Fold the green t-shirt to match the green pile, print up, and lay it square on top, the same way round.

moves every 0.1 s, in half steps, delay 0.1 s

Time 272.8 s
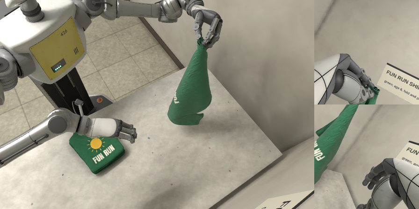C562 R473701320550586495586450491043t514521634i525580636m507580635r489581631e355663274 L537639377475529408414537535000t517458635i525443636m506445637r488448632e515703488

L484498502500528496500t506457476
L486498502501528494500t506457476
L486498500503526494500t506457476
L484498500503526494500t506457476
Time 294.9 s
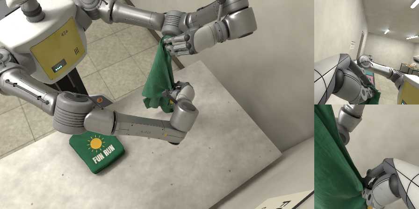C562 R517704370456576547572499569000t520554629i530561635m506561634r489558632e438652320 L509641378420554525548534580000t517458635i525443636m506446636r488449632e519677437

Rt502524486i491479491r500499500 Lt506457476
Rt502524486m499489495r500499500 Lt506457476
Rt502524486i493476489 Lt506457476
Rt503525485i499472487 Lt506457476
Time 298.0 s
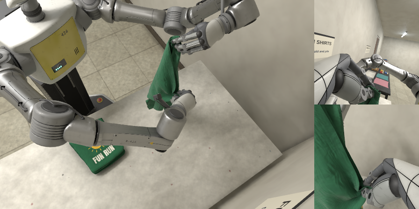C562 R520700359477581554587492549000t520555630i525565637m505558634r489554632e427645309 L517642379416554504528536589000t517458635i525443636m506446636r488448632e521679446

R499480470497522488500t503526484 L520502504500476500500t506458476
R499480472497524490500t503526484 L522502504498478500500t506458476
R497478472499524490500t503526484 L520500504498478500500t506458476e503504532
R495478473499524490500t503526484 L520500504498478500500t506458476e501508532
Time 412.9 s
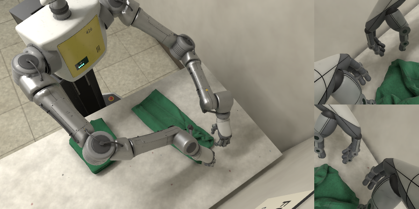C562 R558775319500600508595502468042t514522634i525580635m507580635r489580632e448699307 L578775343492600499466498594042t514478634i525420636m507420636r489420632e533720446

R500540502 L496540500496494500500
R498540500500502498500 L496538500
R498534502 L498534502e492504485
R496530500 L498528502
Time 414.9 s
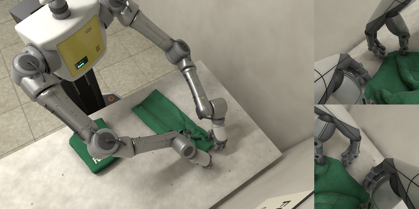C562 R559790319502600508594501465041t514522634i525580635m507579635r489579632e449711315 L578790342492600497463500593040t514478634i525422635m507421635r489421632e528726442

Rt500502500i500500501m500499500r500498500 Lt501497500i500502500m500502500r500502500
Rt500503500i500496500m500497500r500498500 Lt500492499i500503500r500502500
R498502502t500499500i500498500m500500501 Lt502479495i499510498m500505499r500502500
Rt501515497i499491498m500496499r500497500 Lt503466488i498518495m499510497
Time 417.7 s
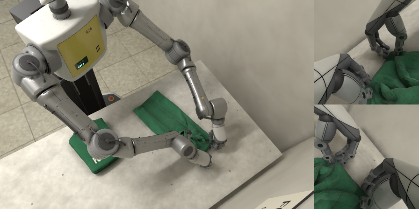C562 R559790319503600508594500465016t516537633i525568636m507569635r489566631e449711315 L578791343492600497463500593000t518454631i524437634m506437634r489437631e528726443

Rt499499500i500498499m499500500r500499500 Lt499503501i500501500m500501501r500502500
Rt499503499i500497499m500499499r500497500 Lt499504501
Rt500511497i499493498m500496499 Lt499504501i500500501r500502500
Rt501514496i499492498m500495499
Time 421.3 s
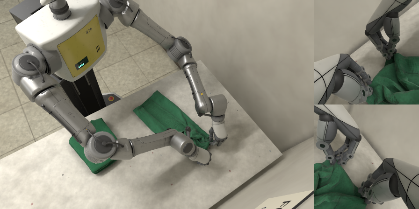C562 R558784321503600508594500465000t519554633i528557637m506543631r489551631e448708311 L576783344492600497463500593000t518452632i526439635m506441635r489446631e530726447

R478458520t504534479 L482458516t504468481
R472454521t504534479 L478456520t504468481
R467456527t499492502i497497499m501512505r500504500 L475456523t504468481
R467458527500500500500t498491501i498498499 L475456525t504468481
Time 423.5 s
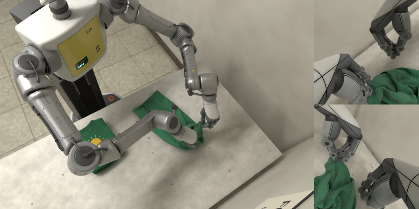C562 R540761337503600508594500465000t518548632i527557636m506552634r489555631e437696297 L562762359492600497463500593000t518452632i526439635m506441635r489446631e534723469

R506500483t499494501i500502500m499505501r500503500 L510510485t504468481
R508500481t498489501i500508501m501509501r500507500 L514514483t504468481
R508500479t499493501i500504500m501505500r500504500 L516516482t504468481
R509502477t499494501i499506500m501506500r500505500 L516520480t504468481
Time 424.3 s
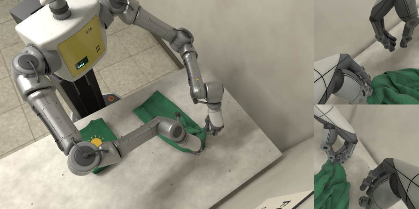C562 R544762328503600508594500465013t516536633i526565636m506564635r489564631e437696297 L569769352492600497463500593000t518452632i526439635m506441635r489446631e533724460

R508506481i500502500 L516524482t504468481
R506508481t499495501i500505500m501506500r500506500 L516526484t504468481
R506508481t500498501i500502500m500502500r500502500 L516526484t504468481
R506510483t499496501i500504500m500505500r500505500 L514526483t504468481
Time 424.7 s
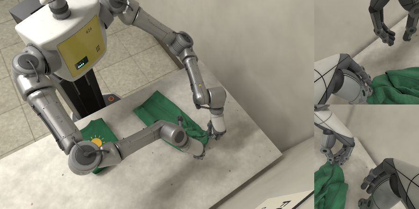C562 R546764324503600508594500465021t516532634i525569635m507569635r489569631e438696298 L572775348492600497463500593000t518452632i526439635m506441635r489446631e532724454

R506510485t500499500i500501500m500501500r500501500 L512526485t504468481
R507508487t499496500i500504500m500504500r500504500 L509526489t504468481
R507506487t500499500i499500500m499500500r500501500 L507524489t504468481
R507506489t499497500i500503500m500503500r500503500 L505522490t504468481
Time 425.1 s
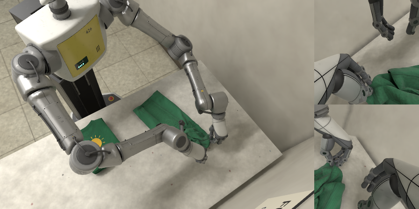C562 R548766320503600508594500465027t515529634i525572635m507573635r489573631e439697299 L576781344492600497463500593000t518452632i526439635m506441635r489446631e531725448

R507506491t500499500i500501500m500501500r500501500 L503522490t504468481
R507506495t499496500i500504500m500504500r500504500 L503520492t504468481
R505504494t500499500i500501500m500501500r500501500 L503516494t504468481
R502504496t499497500i500503500m500503500r500503500 L500510496t504468481
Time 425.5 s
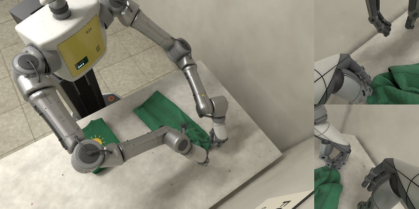C562 R550768318503600508594500465033t515526634i525575635m506575635r489576631e440698300 L577786342492600497463500593000t518452632i526439635m506441635r489446631e529726444

R500502498t499494500i500506500m500506500r500505500 L498506498t504468481
Rt499492500i500508500m500508500r500508500 L498502500t504468481
Lt504468481
Lt504468481
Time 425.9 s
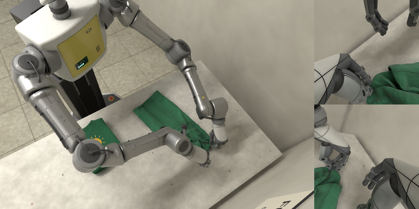C562 R551769317503600508594500465045t514520634i525581635m506582635r489582631e440698300 L578788341492600497463500593000t518452632i526439635m506441635r489446631e528726442

Lt504468481
R498498500 Lt504468481
Lt504468481
R501500506502500500500 Lt504468481
R504504515502498498500 L500496504500500502500t504468481
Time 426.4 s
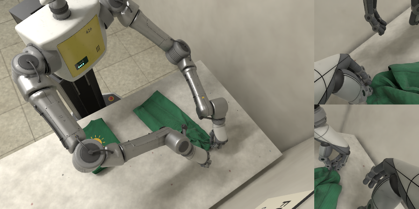C562 R551769317503600508594500465051t513517634i525584635m506584635r489585631e440698300 L578788341492600497463500593000t518452632i526439635m506441635r489446631e528726442

R510510523504496498500 L502496504500498504500t504468481
R515518532506496499500 L503496506498496504500t504468481
R516522534508494497500 L503496506498496504500t504468481
R516526534509494495500e520518524 L505496507498498504500t504468481
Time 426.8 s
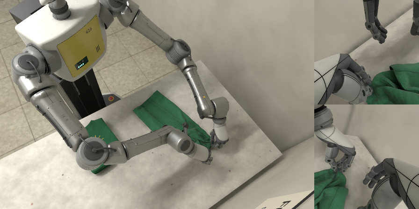C562 R555773323504599513595500468051t513517634i525584635m506584635r489585631e443702304 L579788342490599496461500592000t518452632i526439635m506441635r489446631e529726443

R511526527508494497500e516518522 L504496504498498504500t504468481
R508526517508496497500e512518519 L502496504t504468481
R503528510 L502498504500498502500t504468481
R501528508 L502496504t504468481
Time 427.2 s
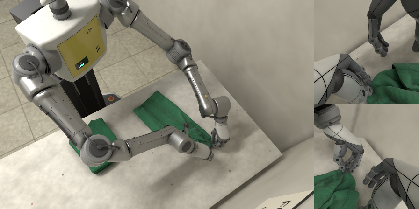C562 R557778328505598518596500471051t513517634i525584635m506584635r489585631e445704306 L580788343488599494460500592000t518452632i526439635m506441635r489446631e529726443

R499528506 Lt504468481
R499526506 L500496504t504468481
R498524502 L500498502t504468481
R498520502 Lt504468481
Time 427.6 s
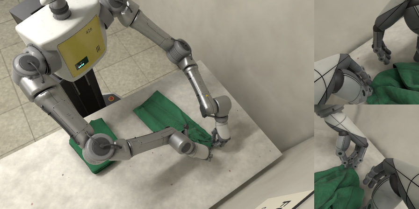C562 R558784329505598518596500471051t513517634i525584635m506584635r489585631e446708309 L580787343487599494460500592000t518452632i526439635m506441635r489446631e529725443

R498518502 Lt504468481
R498516502 Lt504468481
R496514500 Lt504468481
R496510500 Lt504468481
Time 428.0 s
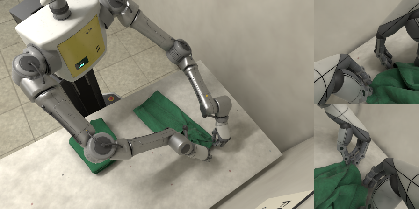C562 R558788329505598518596500471051t513517634i525584635m506584635r489585631e446711311 L580788343487599494460500592000t518452632i526439635m506441635r489446631e529725442

R496506502 Lt504468481
R498504502 Lt504468481
Lt504468481
Lt504468481
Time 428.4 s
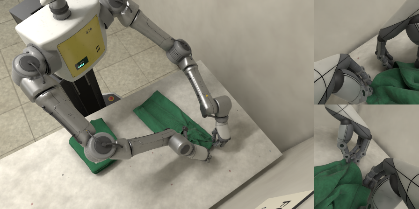C562 R558790329505598518596500471051t513517634i525584635m506584635r489585631e446712312 L580787343487599494460500592000t518452632i526439635m506441635r489446631e529725442

Lt504468481
Rt500500499 Lt504468481
Ri500499500m500499500r500499500 Lt504468481
Rt500501500 Lt504468481
Lt504468481
Rt500502500i500499500r500497500 Lt504468481
R498500500t501509499i500495499m500498499r500494500 Lt504468481
Rt500502500i500498500m500498500r500499500 Lt504468481
Rt500505500i500497500r500498500 Lt504468481
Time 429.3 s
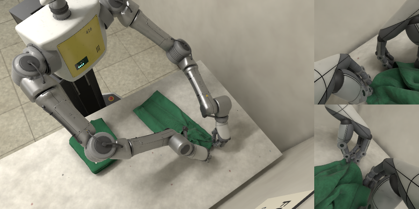C562 R558790329505598518596500471047t513519634i525582635m506583635r489582631e446712312 L580787343487599494460500592000t518452632i526439635m506441635r489446631e529725442

Rt500510499i499495500m500496500r500496500 Lt504468481
Rt501521496i499489498m500493499 Lt504468481
Rt502528493i499485497m500490498r500495500 Lt504468481
R500498500t502525492i499485496m500490497r500495500 Lt504468481
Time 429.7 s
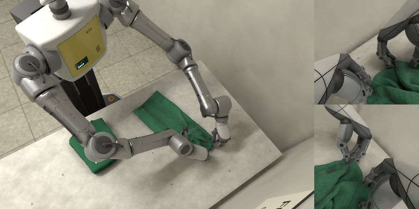C562 R558790328505598518596500471025t516534632i524573634m506577635r489577631e447712312 L580788343487599494460500592000t518452632i526439635m506441635r489446631e529725442

Rt500511497i500491499m500493499r500494500 Lt504468481
Rt498498502i500498501r500493500 Lt504468481
Rt497494503i500501501m500499501 Lt504468481
Rt497493503i500503501m500501501r500498500 Lt504468481
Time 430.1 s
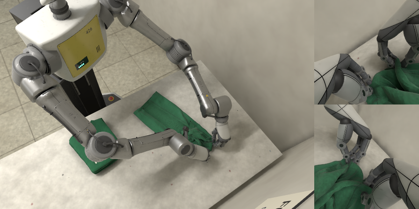C562 R558790328505598518596500471005t518545630i524564633m506569633r489569631e447712313 L580788343487599494460500592000t518452632i526439635m506441635r489446631e529725442

R498498502500498500500t497489503i501506501m500503501r500503500 Lt504468481
Rt497486503i501508502m500505501r500506500 Lt504468481
Rt498488502i501507501m500504501r500506500 Lt504468481
Rt498490502 Lt504468481
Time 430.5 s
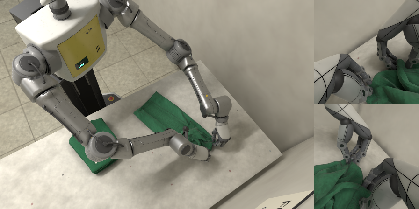C562 R558790328505598518596500472023t516533633i525571635m506573635r489572631e447712313 L580788343487599494460500592000t518452632i526439635m506441635r489446631e529725442

Rt499497501i500499500m500500501r500499500 Lt504468481
Rt500502500i500499500r500496500 Lt504468481
Rt501509498i500497499m500498499r500495500 Lt504468481
Rt501514497i499495499m500497499r500496500 Lt504468481
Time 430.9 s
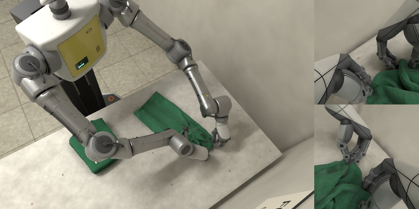C562 R558790328505598518596500472027t515529634i525572635m506574636r489572631e447712313 L580788343487599494460500592000t518452632i526439635m506441635r489446631e529725442

Rt501514497i499494499m500496499 Lt504468481
R498498500t501520493i499490497m500495498 Lt504468481
Rt502525489i499485495m500491497r500498500 Lt504468481
Rt502523489i499486495m500491497r500497500 Lt504468481
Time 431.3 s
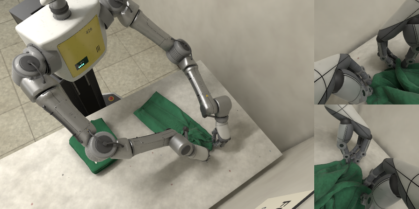C562 R558790328505598518596500472003t518547630i524564633m506569634r489569631e447712313 L580788343487599494460500592000t518452632i526439635m506441635r489446631e529725442

R498498500t501521490i498486495m500492498 Lt504468481
R500498500t502523488i498483494m500492498r500497500 Lt504468481
Rt502522488r500497500 Lt504468481
Rt501521489i498483494r500497500 Lt504468481
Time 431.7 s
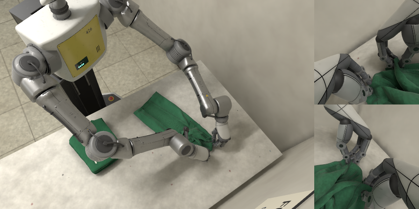C562 R559790328505598518596500472000t519550629i525564634m507565634r489565631e447712313 L580788343487599494460500592000t518452632i526439635m506441635r489446631e529725442

Rt502521489m499491497r500497500 Lt504468481
Rt502523488i497483493 Lt504468481
Rt502525487i497481492m499490496r500498500 Lt504468481
R498498500t503526486i496480492m500490496 Lt504468481
Rt503526485 Lt504468481
Rt503527485i496479491m500490496r500499500 Lt504468481
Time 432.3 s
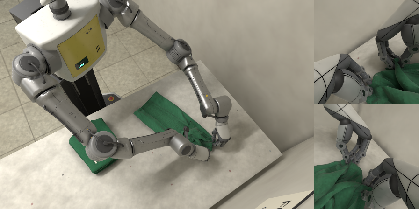C562 R559790328505598518596500472000t519550630i525563634m506564634r489561631e448712313 L580788343487599494460500592000t518452632i526439635m506441635r489446631e529725442

Rt503527485m500490496 Lt504468481
Rt503527485i499478491r500499500 Lt504468481
Rt503527484i499477490m500489495r500499500 Lt504468481
Rt503528484 Lt504468481
Rt503528484r500499500 Lt504468481
Rt503528484 Lt504468481
Rt503528484 Lt504468481
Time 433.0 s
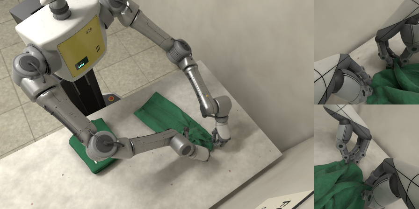C562 R559790328505598518596500472000t519550630i521564635m506563634r489559631e448712313 L580788343487599494460500592000t518452632i526439635m506441635r489446631e529725442

R498496502t503528484 L496496502t504468481
R498492502t503528484 L496494502t504468481
R496488502t503528484 L496492502t504468481
R496484500t503528484 L496488504t504468481
R496480500t503528484 L494486503t504468481
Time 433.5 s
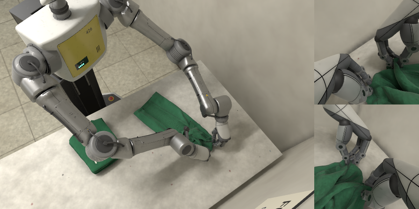C562 R559789328505598518596500472000t519550630i521564635m506563634r489559631e448712313 L580787343487599494460500592000t518452632i526439635m506441635r489446631e529725443

R494478501t503528484 L494484503t504468481
R494476501t503528484 L492484503t504468481
R494476501t503528484 L492484503t504468481
R492476501500504500500t503528484 L490482503t504468481
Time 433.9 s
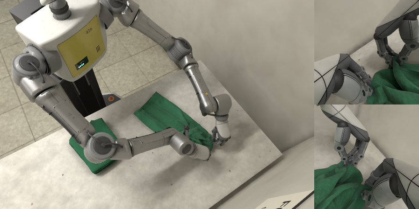C562 R559785328505598518596500472000t519550630i521564635m506562634r489559631e447710311 L579784344487599494460500592000t518452632i526439635m506441635r489446631e530725445

R490478499498508502500t503528484 L491482505500498498500t504468481e506492505
R488480497496510502500t503528484 L489482505502496496500t504468481
R487480493496512502500t503528484 L487480505503496494500t504468481
R483482490496512502500t503528484 L487482505t504468481
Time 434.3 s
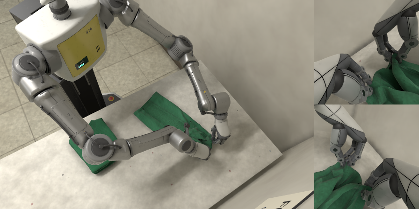C562 R557780327506599516594500467000t519550630i521564635m506562634r489559631e445708309 L578781345489599495458500591000t518452632i526439635m506441635r489446631e531724447

R483482490496512502500t503528484e497490492 L489484505500498496500t504468481
R487486495496508502500t503528484 L489488505t504468481
R490490495498506500500t503528484 L491490505502498498500t504468481
R492494497t503528484 Lt504468481
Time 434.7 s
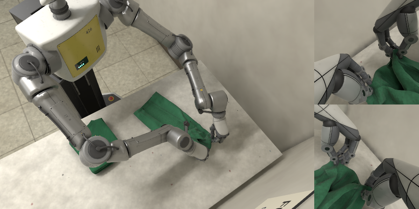C562 R555777325506599513592500460000t519550630i521564635m506562634r489559631e444706306 L576778346492600495457501590000t518452632i526439635m506441635r489446631e531725450

R494498499500502500500t503528484 Lt504468481
Rt503528484 L496498500t504468481
R498498502t503528484 Lt504468481
Rt503528484 Lt504468481
Rt503528484 Lt504468481
Rt503528484 Lt504468481
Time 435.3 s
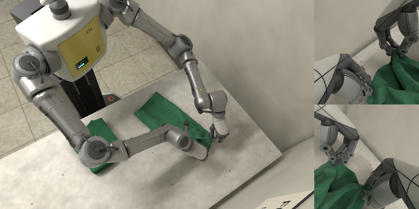C562 R554777325506599513591500459000t519550630i521564635m506562634r489559631e443706306 L576778346492600496456500590000t518452632i526439635m506441635r489446631e531725450

Rt503528484 Lt504468481
Rt503528484 Lt504468481
R494496497498502500500t503528484 L496494502t504468481
R491494493498504502500t503528484 L496492502500498498500t504468481
R485490490498506502500t503528484 L494490503500496498500t504468481
R481488490496508502500t503528484 L491488505500496498500t504468481
R475486491496510504500t503528484 L489486509500494496500t504468481
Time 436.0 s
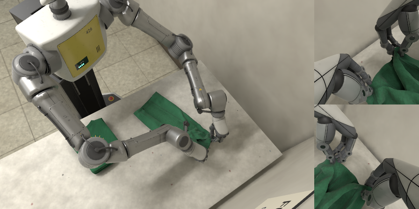C562 R553776324505599511590500456000t519550630i521564635m506562634r489559631e442706305 L576777346493600496455500589000t518452632i526439635m506441635r489446631e531725451

R475484491496510504500t503528484 L487482511502494496500t504468481
R476482495494510503500t503528484 L487480511502494498500t504468481
R476482499494510503500t503528484 L485480510502494498500t504468481
R475480503496508502500t503528484 L482480514t504468481
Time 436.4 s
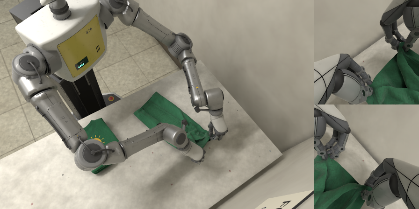C562 R548774322504600508587500450000t519550630i520564635m506563634r489559631e440705302 L574774348495600497452500588000t518452632i526439635m506441634r489446631e532726454

R475478507498504502500t503528484 L480480516500498498500t504468481
R474478513498504502500t503528484 L480476518500498498500t504468481
R472476517498504502500t503528484e497484492 L478474522t504468481
R468476519498504502500t503528484 L475474523500498500500t504468481
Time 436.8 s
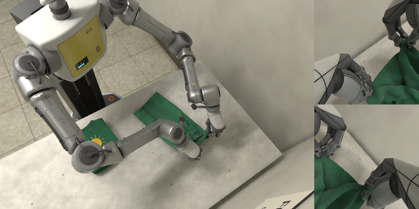C562 R544770323504600505584500446000t519550630i520564635m506563634r489559631e438703300 L570770351496600497449500586000t518452632i526439635m506441634r489446631e532727458

R468476519t503528484 L473476525502498500500t504468481
R470476519500502502500t503528484 L473476523502498500500t504468481
R472478517500502502500t503528484 L476478520t504468481
R478482514498502502500t503528484 L482484516500498500500t504468481
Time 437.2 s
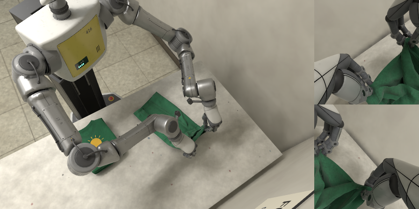C562 R537765327503600504583500445000t519550630i520564635m506563634r489559631e436700297 L565765356497600498448500586000t518452632i526439635m506442634r489446631e532727464

R485488510498502502500t503528484 L487488513t504468481
Rt503528484 Lt504468481
Rt503528484 Lt504468481
Rt503528484 Lt504468481
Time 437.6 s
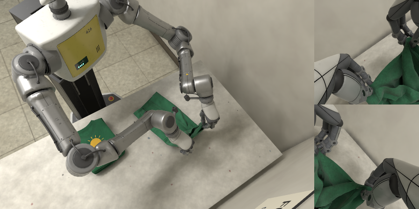C562 R534763329502600503583500444000t519551630i520564635m506563634r489559631e435700297 L563763358497600498447500585000t518452632i526439635m506442634r489446631e532727466

Rt503528484 Lt504468481
Rt503528484 Lt504468481
Rt503528484 Lt504468481
Rt503528484 Lt504468481 B497500500
Rt503528484 Lt504468481 B488502500
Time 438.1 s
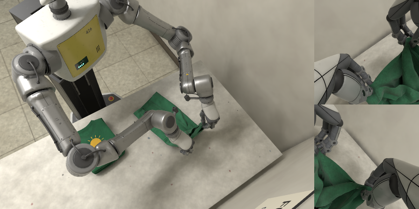C562 R534763329502600503583500444000t519551630i520564635m506563634r489559631e435700297 L563763358497600498448500585000t518452632i526439635m506442634r489446631e532727466

Rt503528484 Lt504468481 B475504500
Rt503528484 L493492505500500498500t504468481 B461506500
Rt503528484 Lt504468481 B449507500
Rt503528484 Lt504468481 B441509500
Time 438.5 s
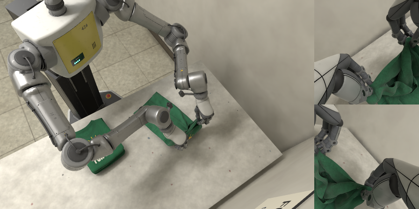C562 R526763337502600503583500444000t519551630i520564635m506563634r489559631e428699303 L555763366497600498448500585000t518452632i526439635m506442634r489446631e526727473

Rt503528484 Lt504468481 B438509500
Rt503528484 Lt504468481 B438509500
Rt503528484 Lt504468481 B442508500
Rt503528484 Lt504468481 B449508500
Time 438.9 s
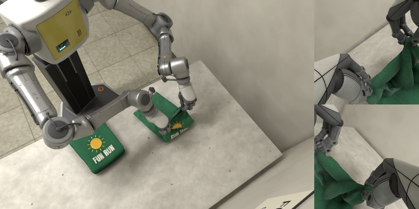C562 R507763356502600503583500444000t519551630i520564635m506563634r489559631e410699321 L536762385497600498447500585000t518452632i526439635m506442634r489446631e507727490

Rt503528484 Lt504468481 B459506500
Rt503528484 Lt504468481 B472504500
Rt503528484 L500502498t504468481 B486502500
Rt503528484 Lt504468481
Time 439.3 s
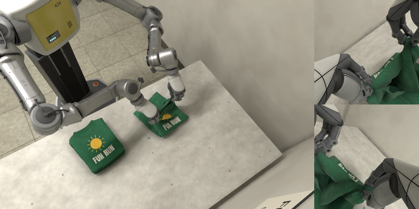C562 R496762367502600502583499444000t519551630i520564635m506563634r489559631e398700333 L524762396497600498448501585000t518452632i526439635m506442634r489446631e495727503

Rt503528484 Lt504468481
Rt503528484 Lt504468481
Rt503528484 Lt504468481
Rt503528484 Lt504468481
